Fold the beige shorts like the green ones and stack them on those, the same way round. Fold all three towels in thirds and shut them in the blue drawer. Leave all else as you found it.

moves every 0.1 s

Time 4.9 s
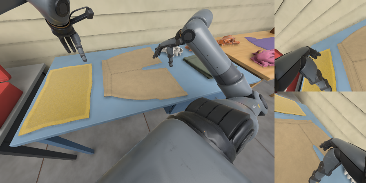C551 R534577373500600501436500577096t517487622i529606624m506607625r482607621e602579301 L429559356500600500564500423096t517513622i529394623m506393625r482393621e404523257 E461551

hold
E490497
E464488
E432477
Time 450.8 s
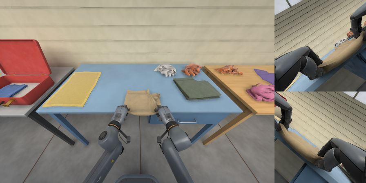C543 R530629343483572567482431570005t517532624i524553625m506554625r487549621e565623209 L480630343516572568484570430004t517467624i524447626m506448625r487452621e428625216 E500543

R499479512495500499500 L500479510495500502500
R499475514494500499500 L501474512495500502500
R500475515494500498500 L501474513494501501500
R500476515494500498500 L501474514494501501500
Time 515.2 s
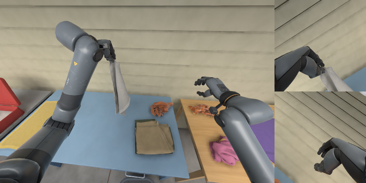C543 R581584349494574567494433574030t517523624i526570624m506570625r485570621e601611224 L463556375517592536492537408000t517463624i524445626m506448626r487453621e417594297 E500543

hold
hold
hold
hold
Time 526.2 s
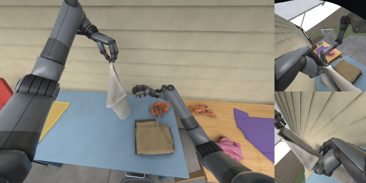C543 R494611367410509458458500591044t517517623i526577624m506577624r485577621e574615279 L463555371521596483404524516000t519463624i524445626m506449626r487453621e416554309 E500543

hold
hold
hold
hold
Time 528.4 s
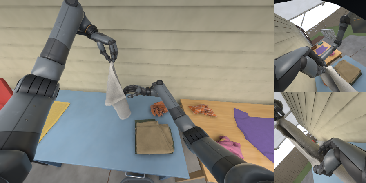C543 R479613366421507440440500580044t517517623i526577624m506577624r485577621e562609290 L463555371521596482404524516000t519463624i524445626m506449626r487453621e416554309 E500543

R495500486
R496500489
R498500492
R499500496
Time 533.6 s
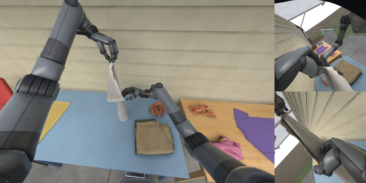C543 R478613361421507440440500580044t517517623i526577624m506577624r485577621e563612286 L463555371521596483404524516000t519463624i524445626m506449626r487453621e416554309 E500543

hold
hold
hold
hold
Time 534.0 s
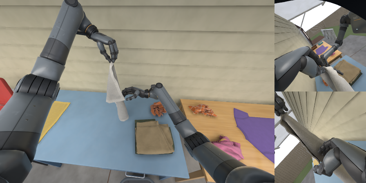C543 R478613361421507440440500580044t517517623i526577624m506577624r485577621e563612286 L463555371521596483404524516000t519463624i524445626m506449626r487453621e416554309 E500543

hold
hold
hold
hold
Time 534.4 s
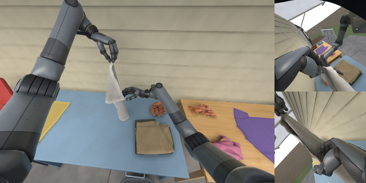C543 R478613361421507440440500580044t517517623i526577624m506577624r485577621e563612286 L463555371521596483404524516000t519463624i524445626m506449626r487453621e416554309 E500543

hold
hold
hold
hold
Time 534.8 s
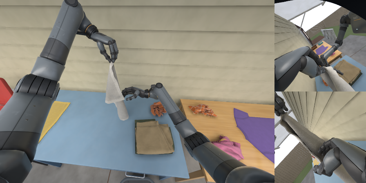C543 R478613361421507440440500580044t517517623i526577624m506577624r485577621e563612286 L463555371521596483404524516000t519463624i524445626m506449626r487453621e416554309 E500543

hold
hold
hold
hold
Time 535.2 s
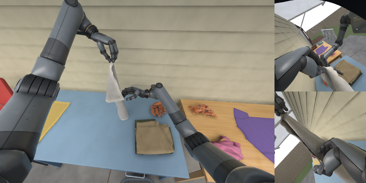C543 R478613361421507440440500580044t517517623i526577624m506577624r485577621e563612286 L463555371521596483404524516000t519463624i524445626m506449626r487453621e416554309 E500543

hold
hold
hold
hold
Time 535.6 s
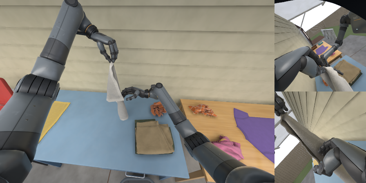C543 R478613361421507440440500580044t517517623i526577624m506577624r485577621e563612286 L463555371521596483404524516000t519463624i524445626m506449626r487453621e416554309 E500543

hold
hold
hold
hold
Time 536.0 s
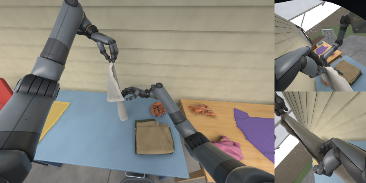C543 R478613361421507440440500580044t517517623i526577624m506577624r485577621e563612286 L463555371521596483404524516000t519463624i524445626m506449626r487453621e416554309 E500543

R500500497
R499500495
R499500492
R498500490
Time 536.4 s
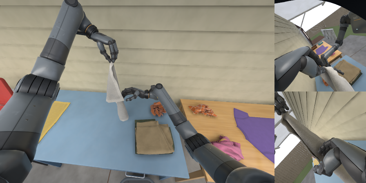C543 R477613359420507440440500580044t517517623i526577624m506577624r485577621e564614285 L463555371521596483404524516000t519463624i524445626m506449626r487453621e416554309 E500543

R496500490
R494500491
R493500492
R492500493
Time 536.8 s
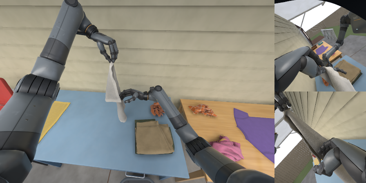C543 R475613355421507440440500580044t517517623i526577624m506577624r485577621e564616282 L463555371521596483404524516000t519463624i524445626m506449626r487453621e416554309 E500543

R493500495
R495500497
hold
R499500499
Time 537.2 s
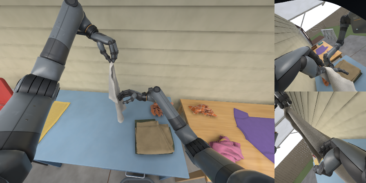C543 R473613354420507440440500580044t517517623i526577624m506577624r485577621e564616281 L463555371521596483404524516000t519463624i524445626m506449626r487453621e416554309 E500543

hold
hold
hold
hold
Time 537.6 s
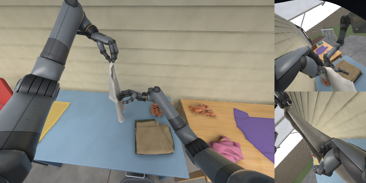C543 R473613353421507440440500580044t517517623i526577624m506577624r485577621e564616281 L463555371521596483404524516000t519463624i524445626m506449626r487453621e416554309 E500543

hold
hold
hold
hold
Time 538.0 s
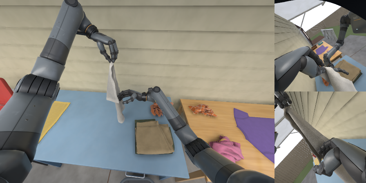C543 R473613353421507440440500580044t517517623i526577624m506577624r485577621e564616281 L463555371521596483404524516000t519463624i524445626m506449626r487453621e416554309 E500543

hold
hold
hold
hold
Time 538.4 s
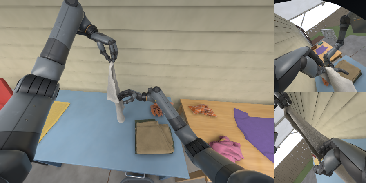C543 R473613353421507440440500580044t517517623i526577624m506577624r485577621e564616281 L463555371521596483404524516000t519463624i524445626m506449626r487453621e416554309 E500543

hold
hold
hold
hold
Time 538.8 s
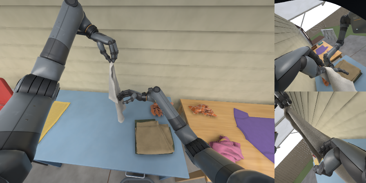C543 R473613353421507440440500580044t517517623i526577624m506577624r485577621e564616281 L463555371521596483404524516000t519463624i524445626m506449626r487453621e416554309 E500543

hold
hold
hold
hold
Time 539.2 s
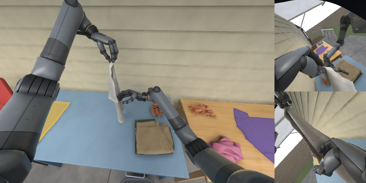C543 R473613353421507440440500580044t517517623i526577624m506577624r485577621e564616281 L463555371521596483404524516000t519463624i524445626m506449626r487453621e416554309 E500543

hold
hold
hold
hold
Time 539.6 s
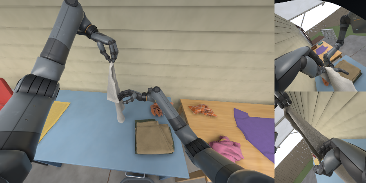C543 R473613353421507440440500580044t517517623i526577624m506577624r485577621e564616281 L463555371521596483404524516000t519463624i524445626m506449626r487453621e416554309 E500543

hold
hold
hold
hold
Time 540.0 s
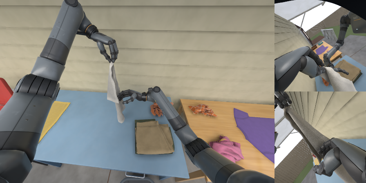C543 R473613353421507440440500580044t517517623i526577624m506577624r485577621e564616281 L463555371521596483404524516000t519463624i524445626m506449626r487453621e416554309 E500543

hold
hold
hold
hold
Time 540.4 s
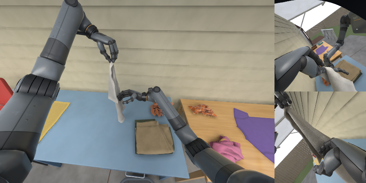C543 R473613353421507440440500580044t517517623i526577624m506577624r485577621e564616281 L463555371521596483404524516000t519463624i524445626m506449626r487453621e416554309 E500543

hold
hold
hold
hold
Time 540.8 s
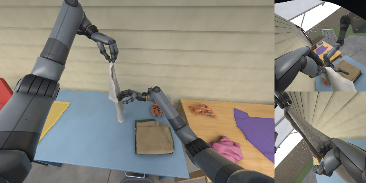C543 R473613353421507440440500580044t517517623i526577624m506577624r485577621e564616281 L463555371521596483404524516000t519463624i524445626m506449626r487453621e416554309 E500543

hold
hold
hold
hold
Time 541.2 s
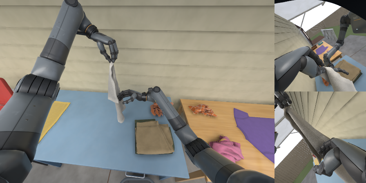C543 R473613353421507440440500580044t517517623i526577624m506577624r485577621e564616281 L463555371521596483404524516000t519463624i524445626m506449626r487453621e416554309 E500543

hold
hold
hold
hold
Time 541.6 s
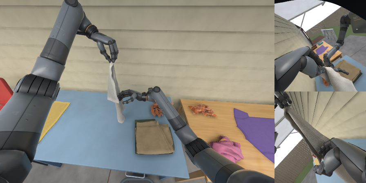C543 R473613353421507440440500580044t517517623i526577624m506577624r485577621e564616281 L463555371521596483404524516000t519463624i524445626m506449626r487453621e416554309 E500543

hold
Re506497503
Re516491508
Re524485513
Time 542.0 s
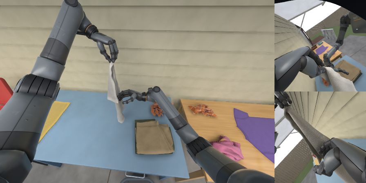C543 R473613353421507440439500580044t517517623i526577624m506577624r485577621e567615283 L463555371521596483404524516000t519463624i524445626m506449626r487453621e416554309 E500543

Re526482515
Re523480515
Re520478515
R500499500500501499500e517479513
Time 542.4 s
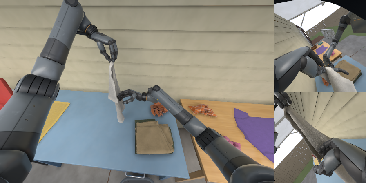C543 R473613353421507440439500580044t517517623i526577624m506577624r485577621e577606289 L463555371521596483404524516000t519463624i524445626m506449626r487453621e416554309 E500543

R500500499500504499500e515488505
R500500497500507500500
R499500495500510500500
R498499494500513500500
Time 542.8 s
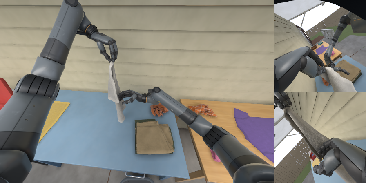C543 R472613353415507448448500585044t517517623i526577624m506577624r485577621e583603288 L463555371521596482404524516000t519463624i524445626m506449626r487453621e416554309 E500543

R498499494500515500500
R498499495500515500500
R496499496501515499500
R494499495501515499500
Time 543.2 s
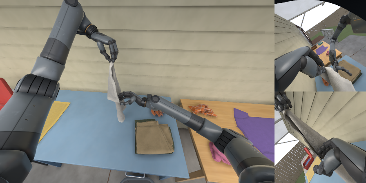C543 R471613352406508468468500595044t517517623i526577624m506577624r485577621e591600286 L463555371521596483404524516000t519463624i524445626m506449626r487453621e416554310 E500543

R494498495501515499500e514438535
R497499497500515499500e503438535
R498501499500516498500
R496501498500515498500
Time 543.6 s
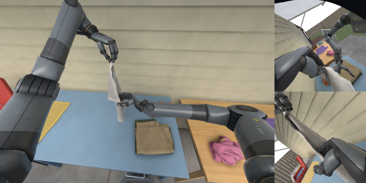C543 R469613350401509490490500600044t517517623i526577624m506577624r485577621e594577299 L463556371521596483404524516000t519463624i524445626m506449626r487453621e416554309 E500543

R494500497500515498500
R493500496500515498500
R493500497500515498500
R493500498500514498500
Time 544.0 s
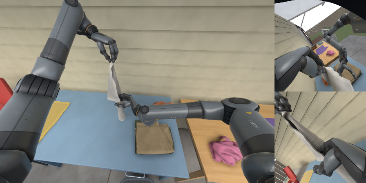C543 R466613350402512513513500599044t517517623i526577624m506577624r485577621e589574304 L463555371521596483404524516000t519463624i524445626m506449626r487453621e416554310 E500543

R493500498499511498500
R495500498499507499500
R498499499500504500500
hold
